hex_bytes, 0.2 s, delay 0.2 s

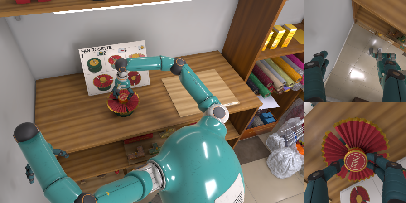R -128 976 906, -2 100 0, -97 -2 24, 50, tips 0 -33 145, 12 33 146, -12 33 146. L -372 852 400, 0 100 0, 74 0 67, 126, tips 0 75 145, 12 -74 147, -12 -74 147. Base. Camera 1089, 3 74 67, 100 -5 0

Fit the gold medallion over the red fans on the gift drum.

8067FD8027E47ECD4DB8A800800800800800800800800800800800800800800800000800800800800800800800800800800800800
